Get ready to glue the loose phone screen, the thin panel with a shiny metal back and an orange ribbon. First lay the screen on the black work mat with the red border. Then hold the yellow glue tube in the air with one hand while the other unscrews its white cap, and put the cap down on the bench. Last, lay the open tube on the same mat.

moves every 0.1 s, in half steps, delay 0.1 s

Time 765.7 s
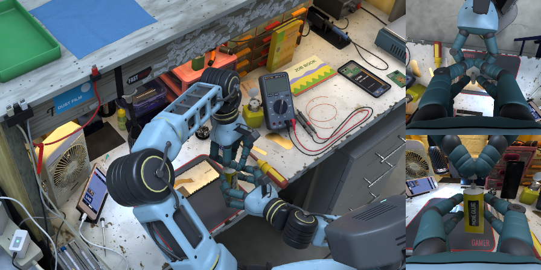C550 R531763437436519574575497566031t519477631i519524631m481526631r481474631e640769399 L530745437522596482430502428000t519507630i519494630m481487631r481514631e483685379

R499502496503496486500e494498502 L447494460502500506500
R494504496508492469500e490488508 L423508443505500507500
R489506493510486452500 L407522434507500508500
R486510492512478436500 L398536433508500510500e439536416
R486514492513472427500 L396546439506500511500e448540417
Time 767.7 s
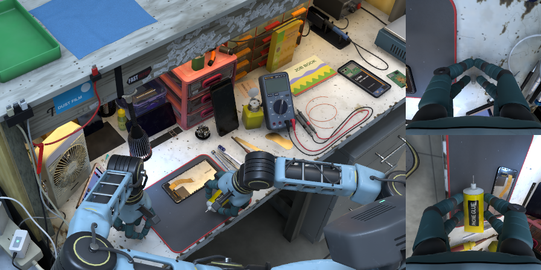C550 R524777431469592526431460561031t519477631i519524631m481526631r481474631e617732405 L473786413507600493430500429000t519507630i519494630m481487631r481514631e461703346

Lt500510501i500490501m500497500r500503500
Lt500514501i500484501m500492500r500507500
Lm500492500r500507500
hold
hold
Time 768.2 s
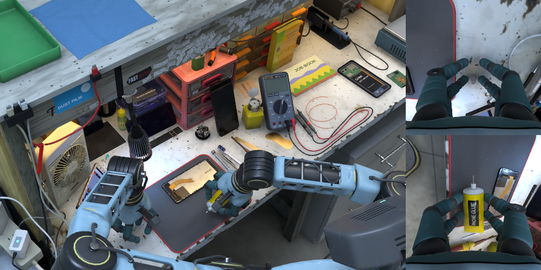C550 R524777431470592525430460560031t519477631i519524631m481526631r481474631e617732405 L473786413507600494430500429021t519520631i519482631m481482631r481518631e461703346

hold
hold
Lt500499500i500501500
hold
hold
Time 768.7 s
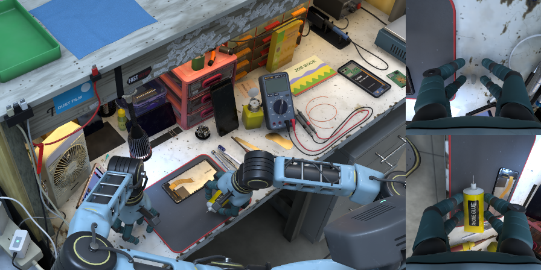C550 R524777431470592525430460560031t519477631i519524631m481526631r481474631e617732405 L473786413507600494430500429027t519522631i519478631m481479632r481521631e461703346

R501504497 L504492499
R501512497 L504482499
R501522497 L503464497
R501528497 L502446495t500506500i500494500m500495500r500505500
R504530499 L505424492t500512500i500488500m500488500r500512500
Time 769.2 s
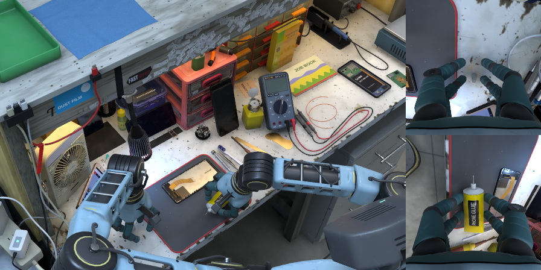C550 R524779431470592525430460560031t519477631i519524631m481526631r481474631e617733405 L473784413507600494430501429025t519521631i519479631m481479632r481521631e462702345

R504526499 L510408488
R504518499 L515396482
R501510497 L516394479
L515412482
L510436488e508494486
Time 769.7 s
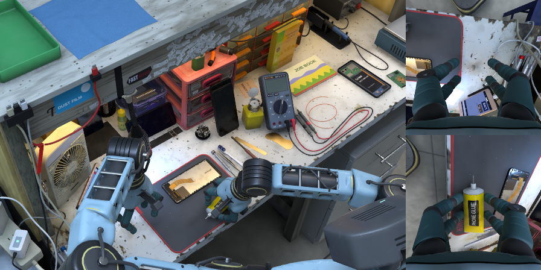C550 R524784431470592525430460560031t519477631i519524631m481526631r481474631e617736405 L475765411507600494430501429048t519532631i519468631m481467632r481532631e466697339

L506464493e500500496
hold
hold
hold
Rt500502499i500497499m500497499r500502499
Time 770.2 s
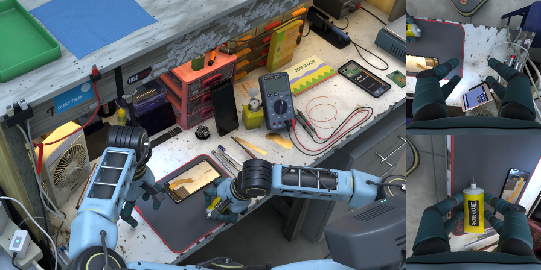C550 R524784431470592526430461560031t519477631i519524631m481527631r481474631e617736405 L476756410507600494430501429049t519533631i519467631m481467631r481533631e467696337

Rt500501500i500499500m500499500r500501500
Rt500499500i500501500m500501500r500499500
Rt500496500i500503500m500503500r500497500
Ri500503500r500496500
Rm500502500
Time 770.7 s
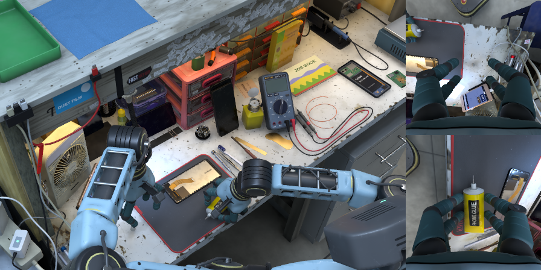C550 R524784431470592526430460560034t519476631i519526631m481528631r481474630e617736405 L476756410507600494430501429049t519533631i519467631m481467631r481533631e467696337

Rt500492500i500506500m500505500r500492500
Rt500483500i500513500m500511500r500482501
Rt500481500m500510500r500480500
R504500499t500481500r500479500
Rt500483500r500480500
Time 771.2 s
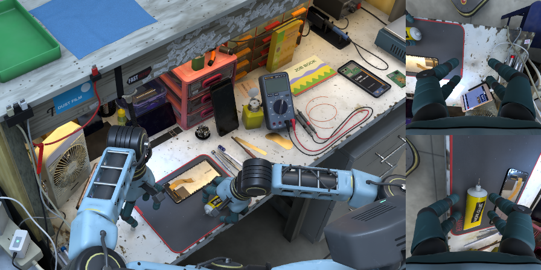C550 R524783431470592526431460560054t519467631i519536631m481537631r481467631e617735405 L476756409507600494430501429049t519533631i519467631m481467631r481533631e467696337

Rt500485499r500482499
R503508497t500487499r500483499
Rt500504500r500482499
Rt500509501r500480499
Rt500509501 L501498497
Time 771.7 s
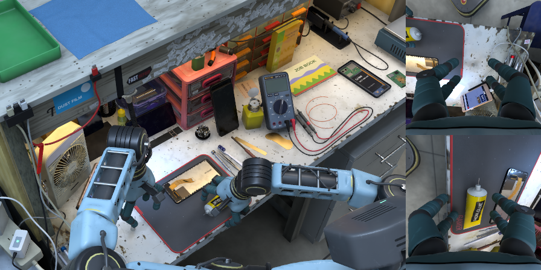C550 R524783431470592526430461560073t519450630i519540631m481540631r481463630e616735405 L476756409507600494430501429049t519533631i519467631m481467631r481533631e466696337

Rr500479499
Rt500502500r500478499
Rr500477498
R504504499r500476498
R504502499r500476498
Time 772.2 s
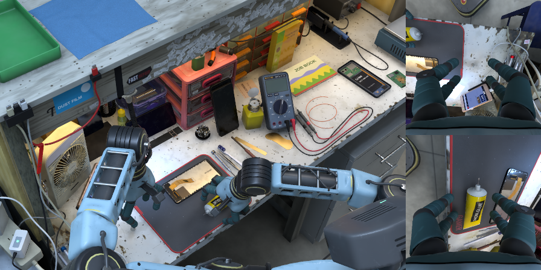C550 R524783431470592526430461560064t519459631i519540631m481540631r481462631e616735405 L476756409507600494430501429049t519533631i519467631m481467631r481533631e467696337

R503496497r500475498
R505490496r500476497
R505476492
R508458488t500495500i500506500m500506500r500498499
R516436481r500512502
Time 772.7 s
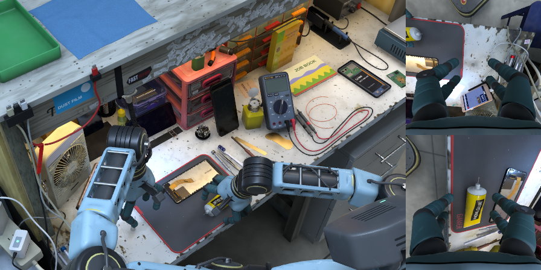C550 R525781431470592525430461560064t519459631i519540631m481540631r481440629e617734405 L476756410507600494430501429049t519533631i519467631m481467631r481533631e467696337

R524418472m500505500r500515502e521458505
R531406463
R534404460
R531418463
R524440472
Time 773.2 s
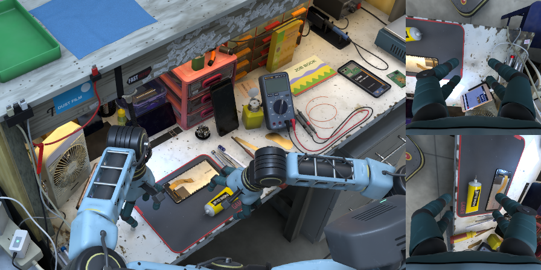C550 R530764425469592526431460560075t519455631i519545631m481545631r481453631e622726406 L476756409507600494430501429049t519533631i519467631m481467631r481533631e467696337

R513466482
R507484491
hold
hold
hold
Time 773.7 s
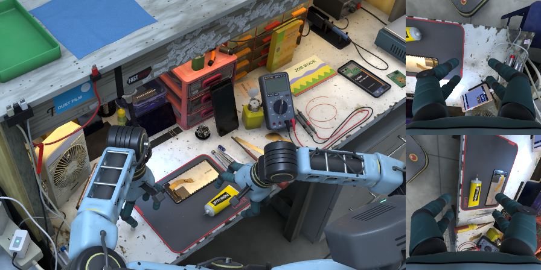C550 R532757422470592526431460560075t519455631i519545631m481545631r481454631e624723406 L476756409507600494430501429049t519533631i519467631m481467631r481533631e467696337

R501500497
hold
hold
hold
hold
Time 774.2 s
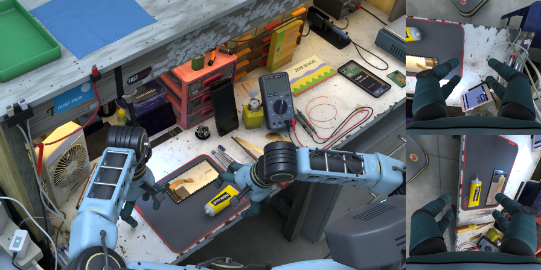C550 R532757422470592526430460560075t519455631i519545631m481545631r481454631e624723406 L476756409507600494430501429049t519533631i519467631m481467631r481533631e467696337

hold
hold
hold
hold
hold
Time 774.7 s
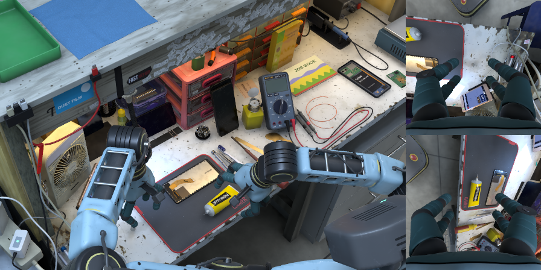C550 R532757422470592526430460560075t519455631i519545631m481545631r481454631e624723406 L476756409507600494430501429049t519533631i519467631m481467631r481533631e467696337

hold
hold
hold
hold
hold
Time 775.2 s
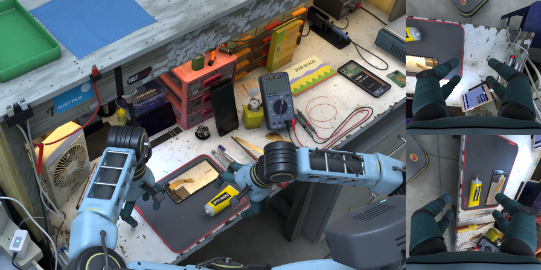C550 R532757422470592526430460560075t519455631i519545631m481545631r481454631e624723406 L476756409507600494430501429049t519533631i519467631m481467631r481533631e467696337

done
